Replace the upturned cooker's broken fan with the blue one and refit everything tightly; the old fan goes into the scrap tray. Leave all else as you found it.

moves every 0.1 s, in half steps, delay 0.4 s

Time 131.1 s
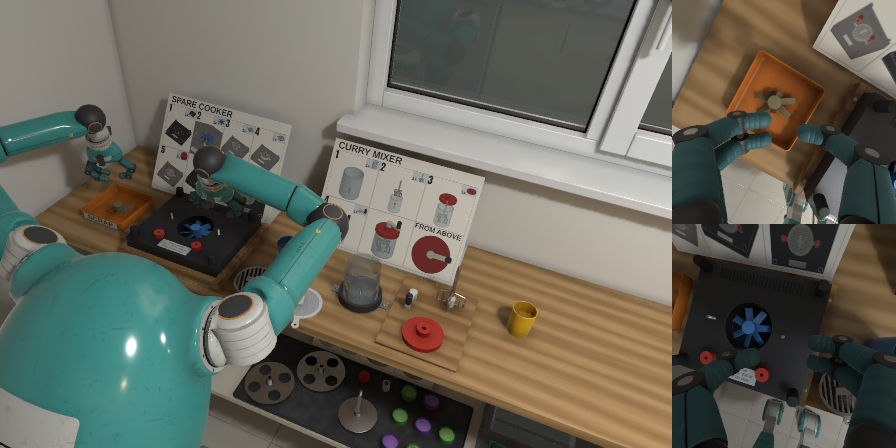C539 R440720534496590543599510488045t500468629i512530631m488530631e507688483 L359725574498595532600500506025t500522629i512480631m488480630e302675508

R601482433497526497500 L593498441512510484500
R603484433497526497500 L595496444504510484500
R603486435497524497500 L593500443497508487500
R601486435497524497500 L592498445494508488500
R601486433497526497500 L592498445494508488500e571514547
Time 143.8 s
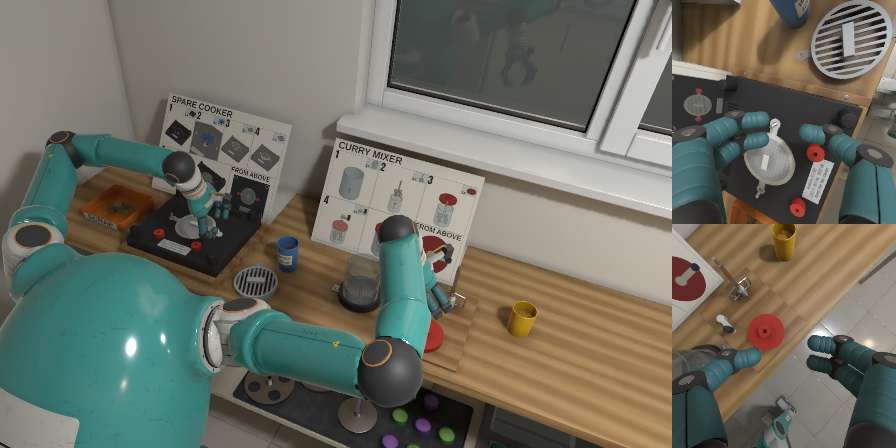C539 R563708451544588518539500408045t500468630i512531631m488530631e528657366 L441727528530591528481535408029t500523629i512478631m488477630e351680534

L558564454472484533500
L537566472479488528500e577526478
L517556487486494524500
L505532497493498513500
hold
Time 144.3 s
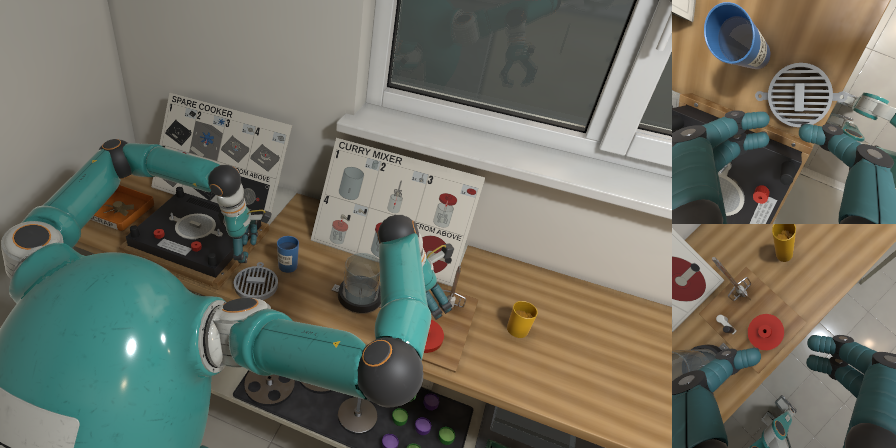C539 R563708451544588518539500408045t500468630i512531631m488530631e528657366 L460735510514599509492510401029t500523629i512478631m488477630e380684533

hold
hold
hold
hold
hold
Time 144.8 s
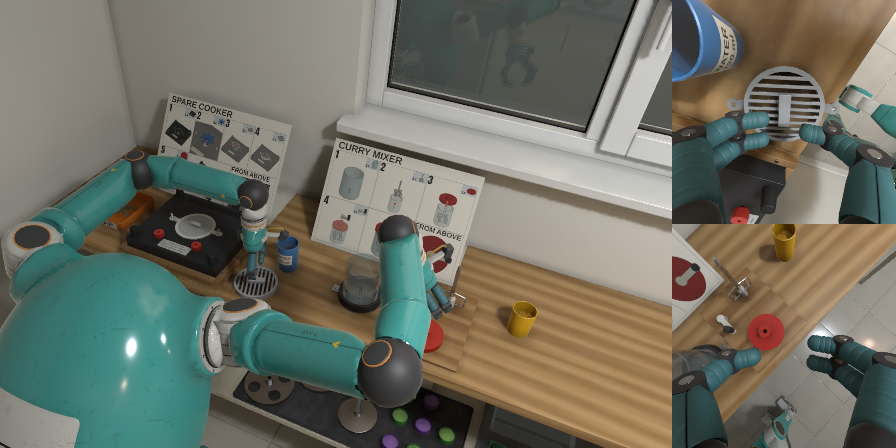C539 R563708451544588518539500408045t500468630i512531631m488530631e528657366 L464744507500600500496500400029t500523629i512478631m488477630e393689529

L502518502
L502536502
L500544502
L500540500
L500534500
L500526500
L502514500
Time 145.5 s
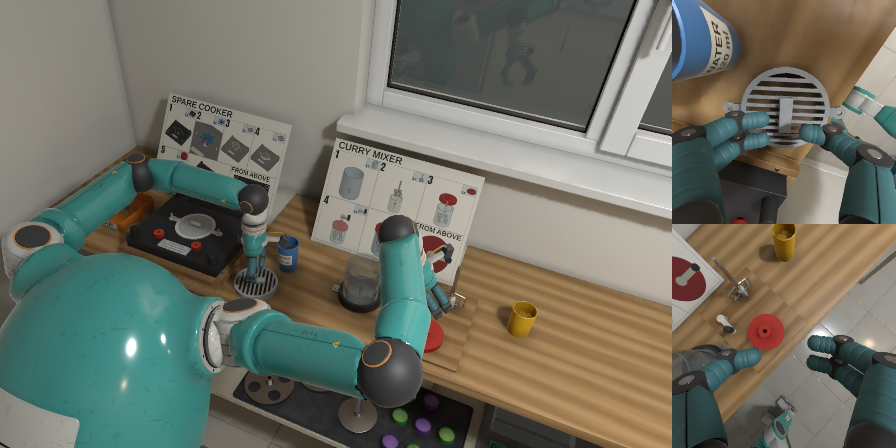C539 R563708451544588518539500408045t500468630i512531631m488530631e528657366 L464749508500600500496500400029t500523629i512478631m488477630e392691529

hold
hold
Lt500494500i500504500m500504500
Lm500505500
Li500504500
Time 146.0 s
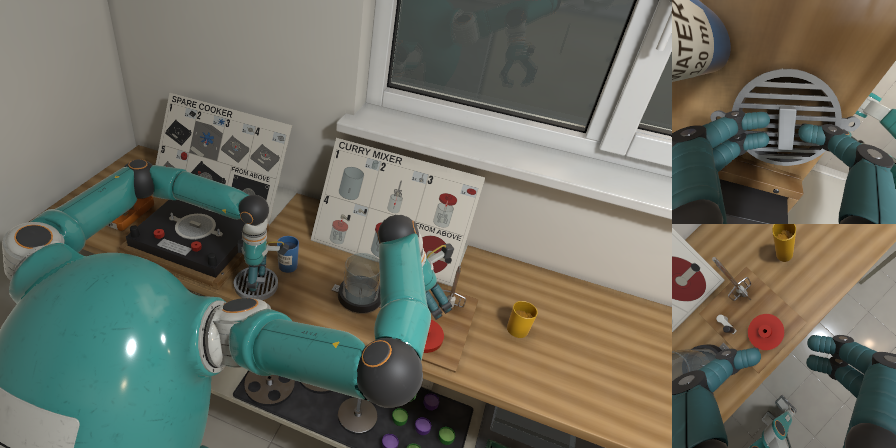C539 R563708451544588518539500408045t500468630i512531631m488530631e528657366 L464756508500600500496500400029t500523629i512478630m488478630e392695529

Lt500497500i500504500m500505500
L500500500500498500500t500503500i500504500m500505500
Li500504500
Li500504500m500505500
Li500504501
Li500504501m500505501
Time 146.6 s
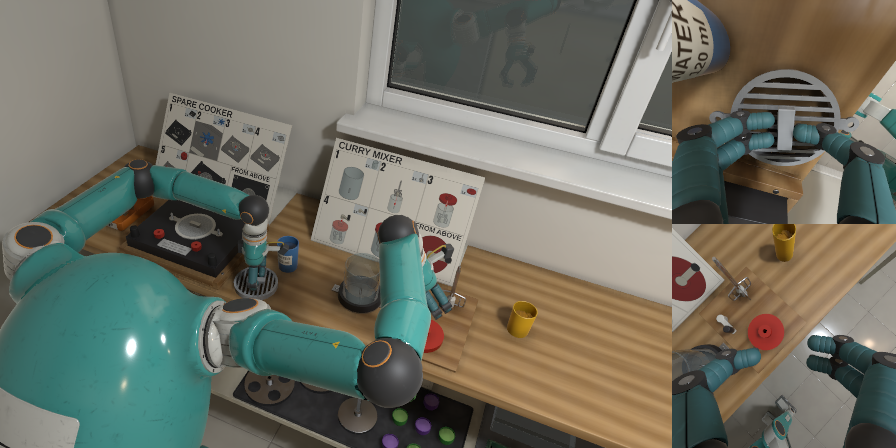C539 R563708451544588518539500408045t500468630i512531631m488530631e528657366 L464756508500600500496500400017t500518629i512483630m488483630e392695529

Li500504500m500505500
Li500505500m500505500
Li500505500m500500499
Lt500494499i500501499m500502499
Lt500488495i500505496m500506496
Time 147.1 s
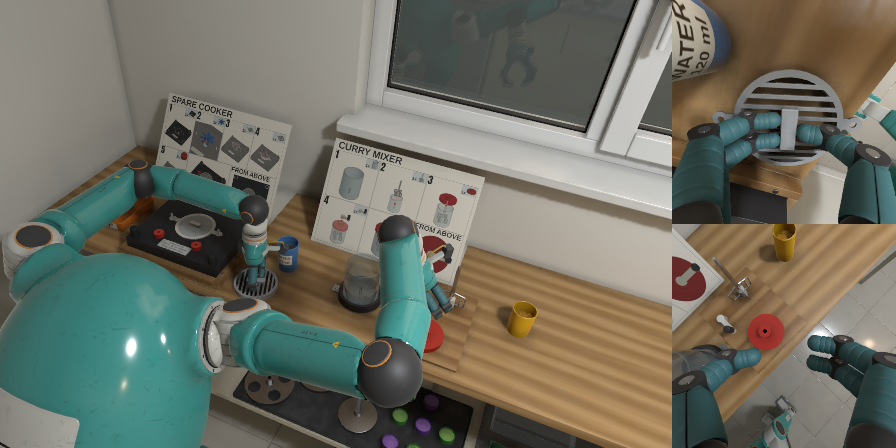C539 R563708451544588518539500408045t500468630i512531631m488530631e528657366 L464756508500600500497500400015t500521629i512489631m488490631e392695529

Lt500483492i500509494m500511494
Lt500483490i500512492m500513492
Lt500483491i500513492m500514492
hold
hold
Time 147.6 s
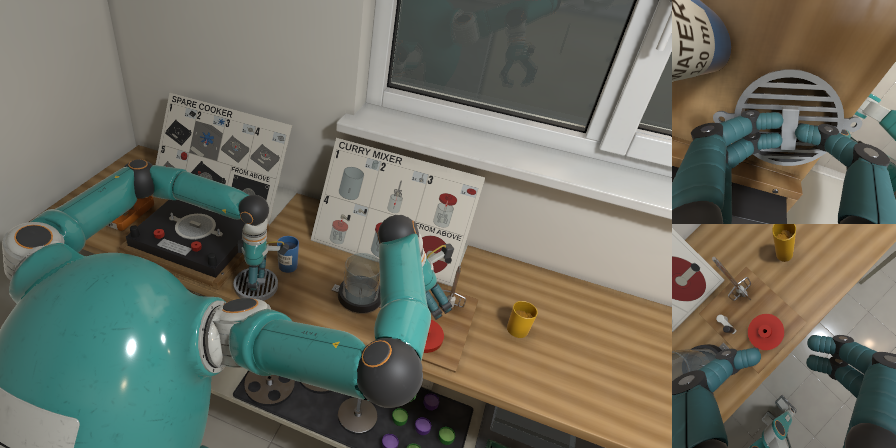C539 R563708451544588518539500408045t500468630i512531631m488530631e528657366 L464756508500600500497500400012t500520629i512491630m488491630e392695529

L500478500500500498500
L498450502501496494500
L488414508508484483500
L477392513512472472500
L457394525515458462500
L442408538516448458500
L427434549513444462500
L419460558507444469500
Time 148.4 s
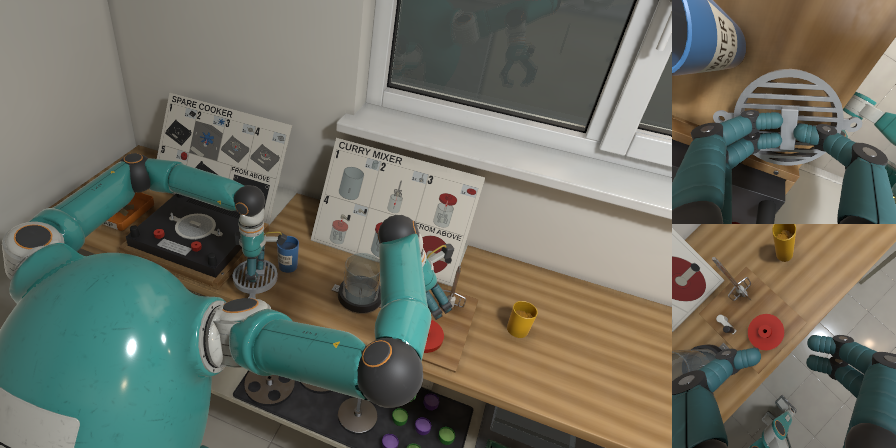C539 R563708451544588518539500408045t500468630i512531631m488530631e528657366 L464749508503600502499502400010t500518629i512491630m488491631e389690531

L416486563495442485500
L416502565483442502500
L418512565472442516500
L419518566464444525500e462494494
L419524568463448527500
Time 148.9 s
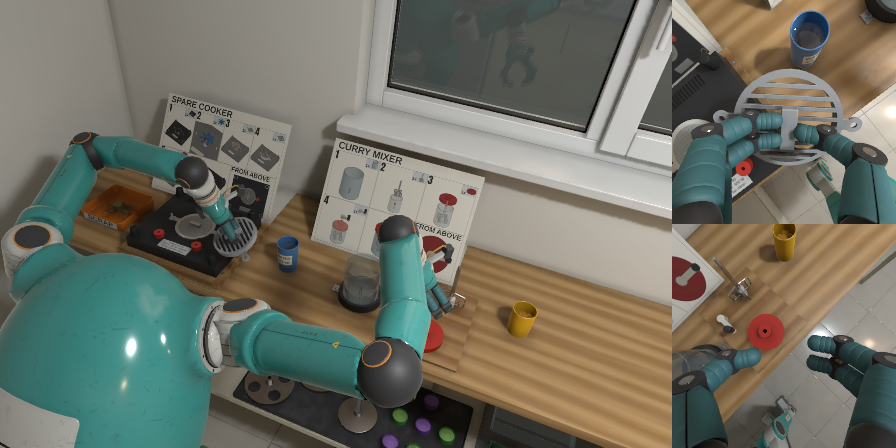C539 R563708451544588519539500408045t500468630i512531631m488530631e528657366 L447724520533591525548506413010t500518629i512491630m488491631e360681535

L424528565466456525500
L442536548476472517500
L465536529488486509500
L483522513
hold
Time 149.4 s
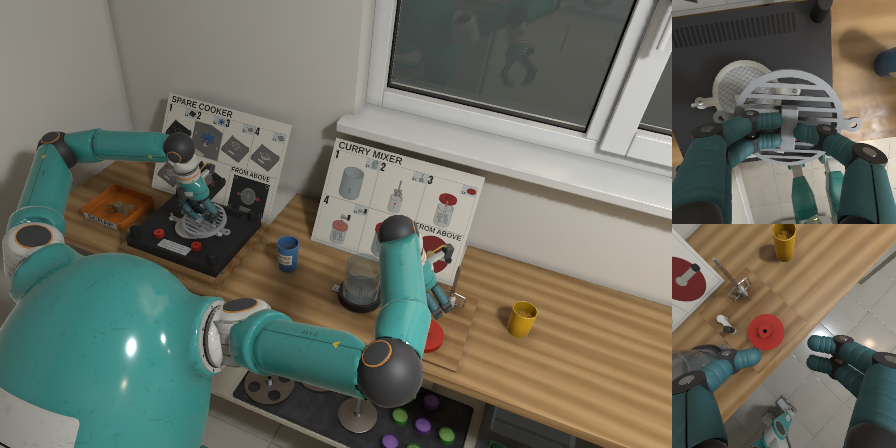C539 R563708451544588518539500408045t500468630i512531631m488530631e528657366 L424727537509599512585498448010t500518629i512491630m488491631e345681533

hold
hold
L500500500
hold
hold
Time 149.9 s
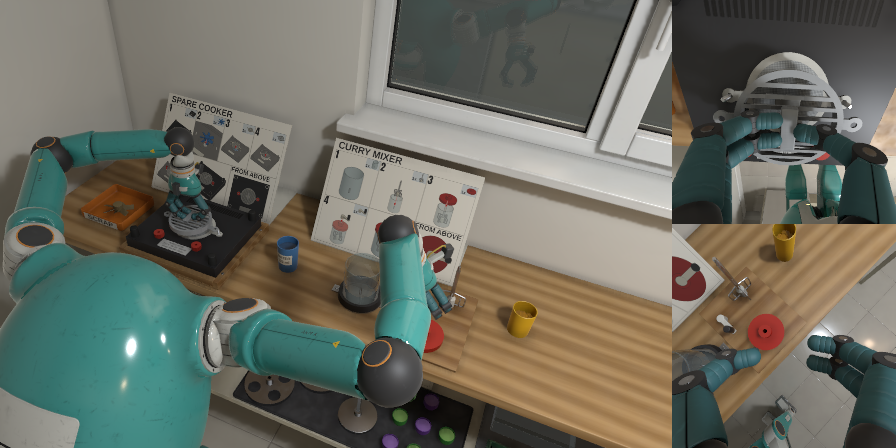C539 R563708451544588518539500408045t500468630i512531631m488530631e528657366 L415734544500600500592500461010t500518629i512491630m488491631e342684533

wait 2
L503502507498500502500
L505504515
L508504518500502502500
L507504516500502502500
L506502512
L503502507
L501504504
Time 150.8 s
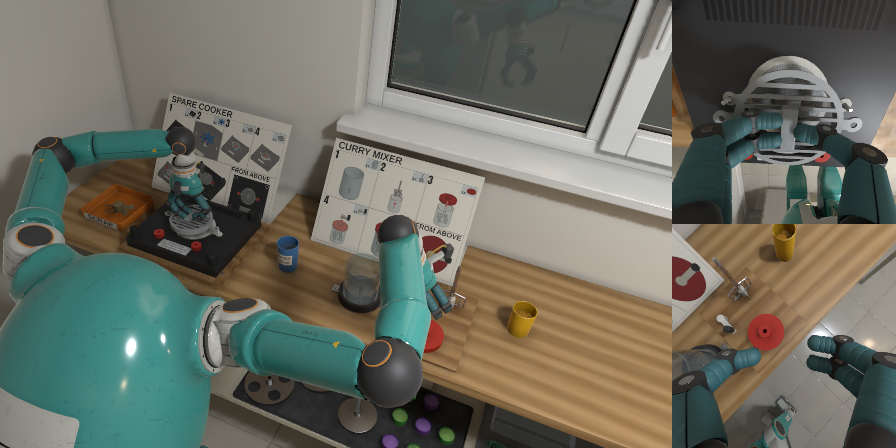C539 R563708451544588518539500408045t500468630i512531631m488530631e528657366 L416735546499600499592500460010t500518629i512491630m488491631e343684533

L500508502
L500512500
L500514498
L500514498t500484491m500515490
L500514500
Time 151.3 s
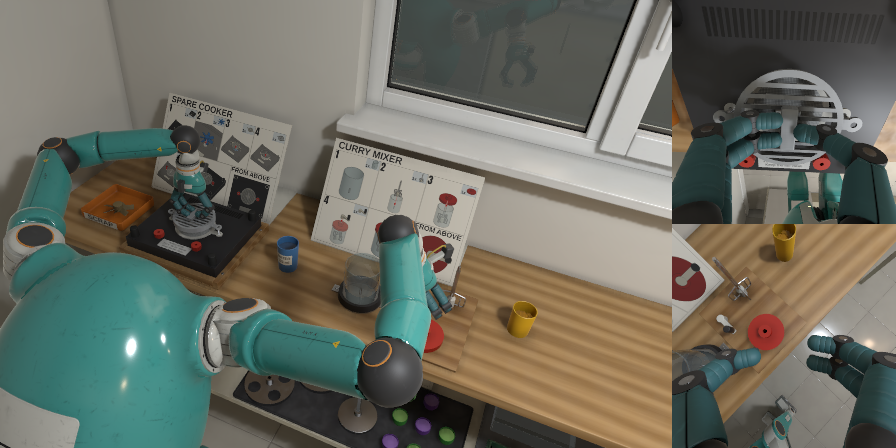C539 R563708451544588518539500408045t500468630i512531631m488530631e528657366 L417736549498600499591501460010t500518629i512491630m488491631e345685534

L500514500
L500514500
hold
hold
hold
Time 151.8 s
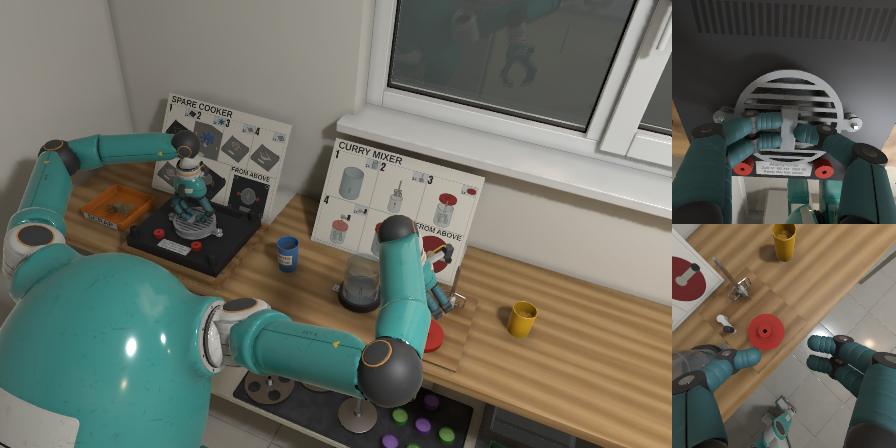C539 R563708451544588518539500408045t500468630i512531631m488530631e528657366 L417739549498600499591501460010t500518629i512491630m488491631e345687534

Lt500492496i500507497m500508496
Lt500500501i500501500m500501500
Lt500502500i500499500m500499500
Lt500503500i500497500m500497500
Lt500503499i500496499m500496499
Lt500506500i500490499m500489499
Lt500505500i500491500m500491500
Lt500503500i500494500
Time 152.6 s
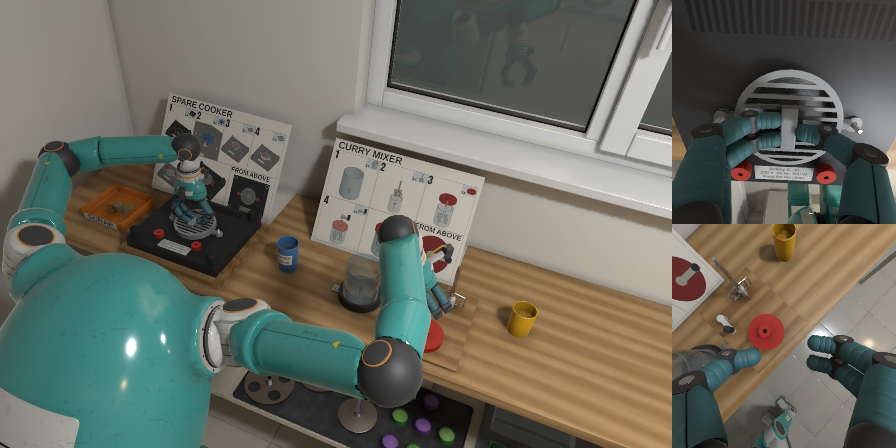C539 R563708451544588518539500408045t500468630i512531631m488530631e528657366 L417741549499600499591501460013t500520630i512490631m488490631e345687534

hold
Lt500500501
Lt500499500
L500498500t500497500
Lt500497500
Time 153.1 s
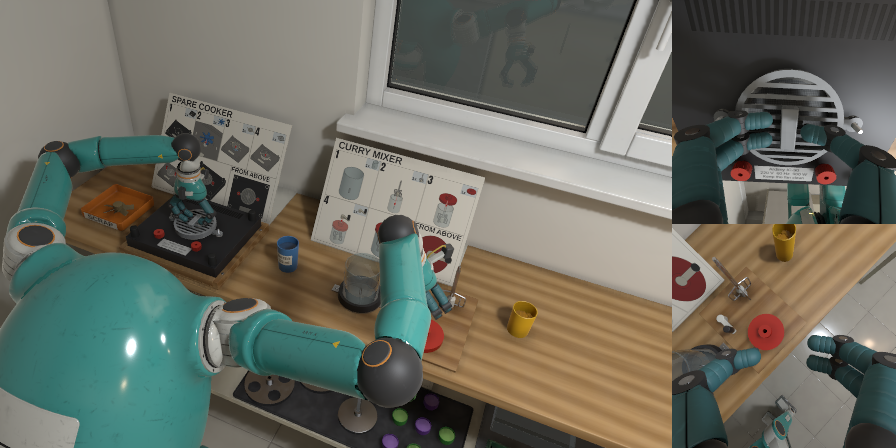C539 R563708451544588518539500408045t500468630i512531631m488530631e528657366 L417741549499600499591501460028t500526629i512480631m488480631e345687534

Lt500497500
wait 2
L500482498t500501500i500499500m500499500
L502464490500496502500t500501500
L511462461500482500500
L518472430502468500500
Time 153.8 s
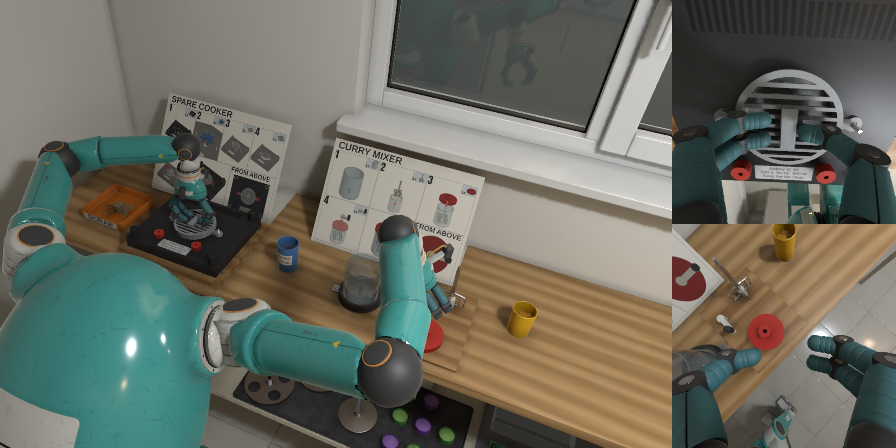C539 R563708451544588518539500408045t500468630i512531631m488530631e528657366 L417741549498600499591501460026t500522629i512480630m488480631e345687534

L521484415502450500500e512480501
L522492413502440498500
L518496428500450498500
L511498449500466500500
L506500473498482500500
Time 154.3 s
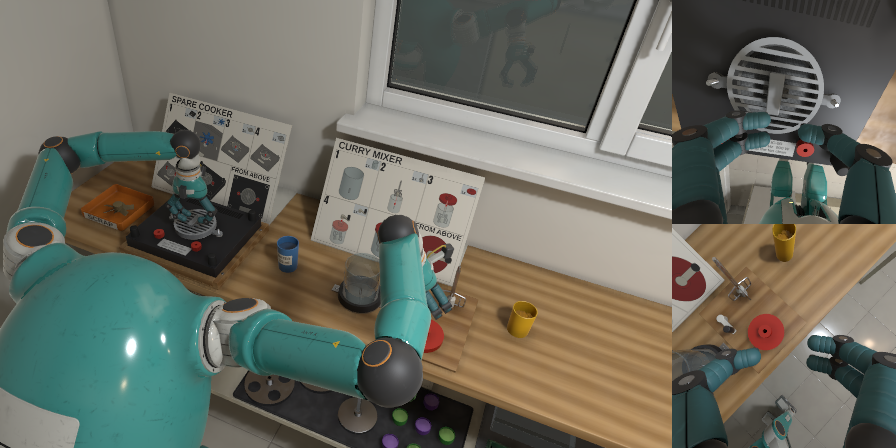C539 R563708451544588518539500408045t500468630i512531631m488530631e528657366 L419734541499600500596501471027t500523629i512479630m488479631e346684534

hold
hold
hold
hold
hold
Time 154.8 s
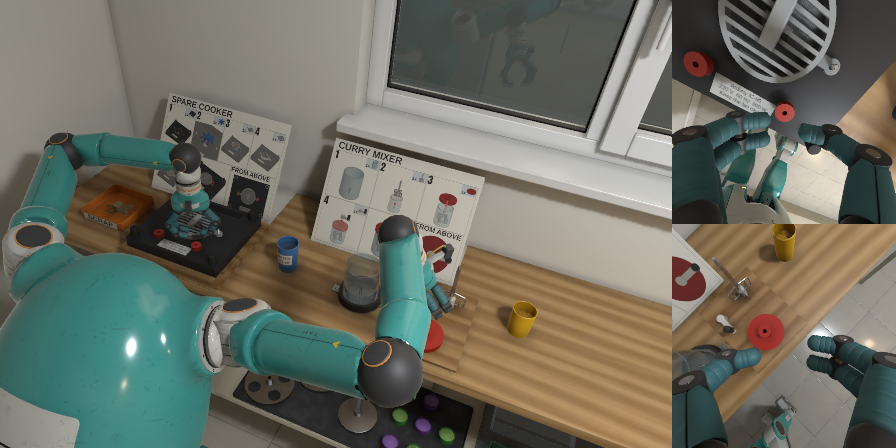C539 R563708451544588518539500408045t500468630i512531631m488530631e528657366 L423733524500600500600500509027t500523629i512479630m488479631e349681534

hold
L500516500
L502530500
L502534500
L500530502502500500500
L498526500
L500520500
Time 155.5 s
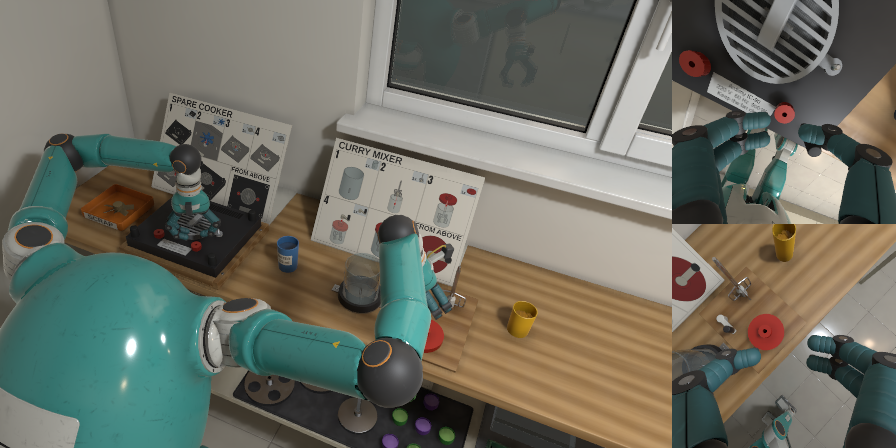C539 R563708451544588518539500408045t500468630i512531631m488530631e528657366 L423735524500600499600500509027t500523629i512479630m488479631e349682534

L500512500
hold
hold
Lt500495500i500504500m500504500
Lt500494500i500505500m500505500
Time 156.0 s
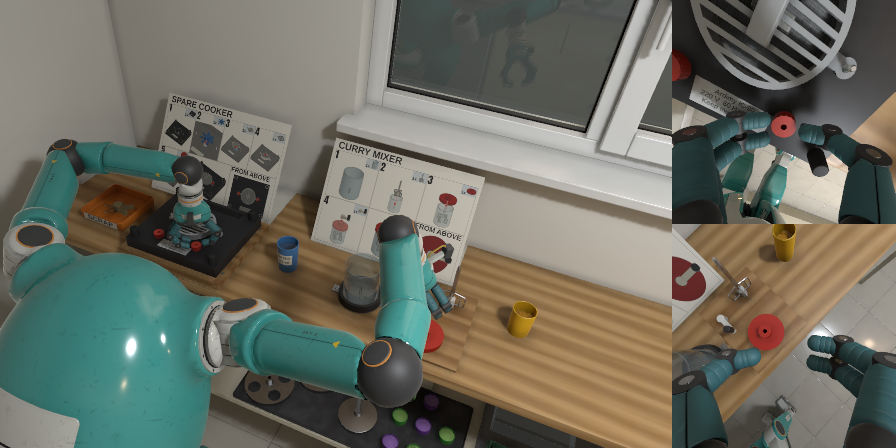C539 R563708451544588518539500408045t500468630i512531631m488530631e528657366 L423742524499600500600501509027t500523629i512479630m488479631e350686535

Li500505500m500505500
Lt500497500i500505500m500505500
Lt500502500i500501500m500502500
Lt500498498i500503498m500504498
Lt500492495i500507496m500507496
Lt500488493i500509495m500509495
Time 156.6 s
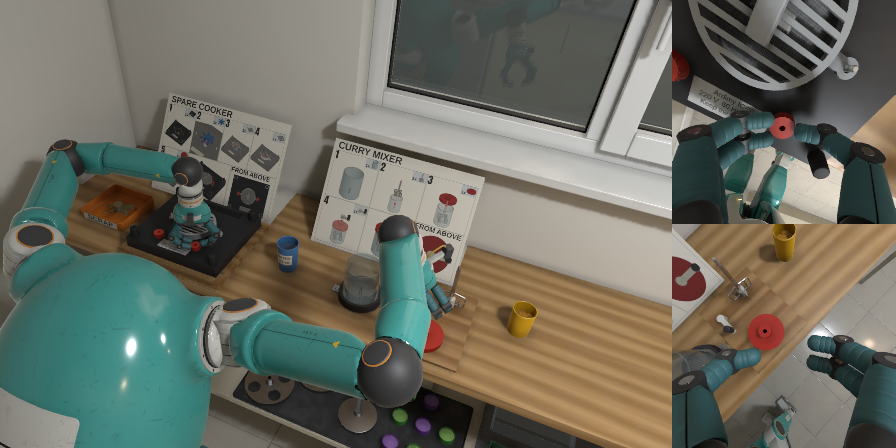C539 R563708451544588518539500408045t500468630i512531631m488530631e528657366 L423742524500600500600500509019t500518629i512482631m488482631e349687535

hold
Lt500487493i500511495m500511495
hold
hold
L500486500m500511494
L502472502500496500500
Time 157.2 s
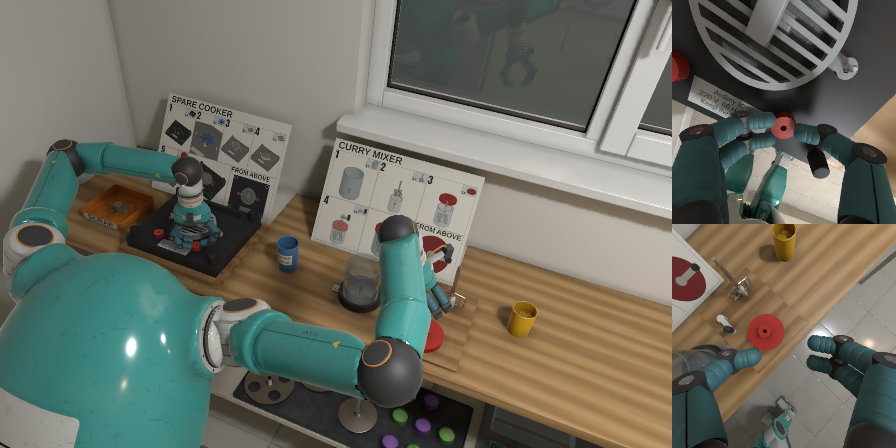C539 R563708451544588518539500408045t500468630i512531631m488530631e528657366 L423742525500600500600500509017t500518629i512484630m488484631e349686535

L505466505500478500500
L506472510500454500500
L511478515502428500500
L514484520502408500500e510484500
L517488522502398500500e510482500
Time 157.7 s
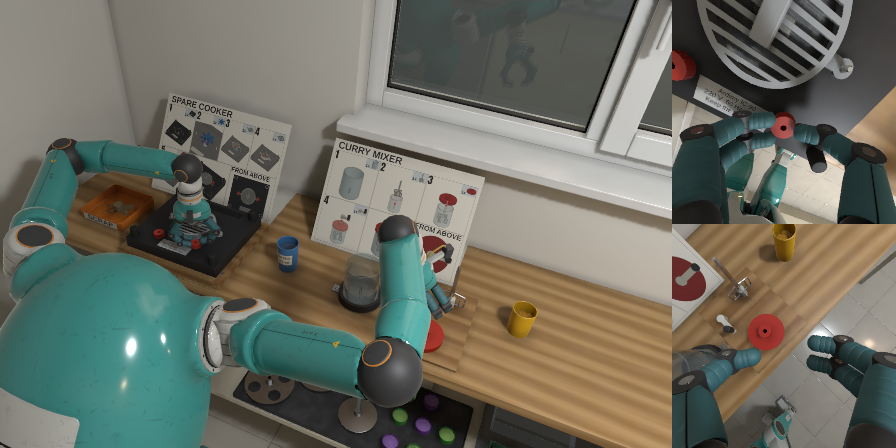C539 R563708451544588518539500408045t500468630i512531631m488530631e528657366 L423739525500600500600500510017t500518629i512484631m488484631e350685535

L517492524500396500500
L517494524502394500500
L517496524502394500500
L517498524502394500500
L517500526502394500500
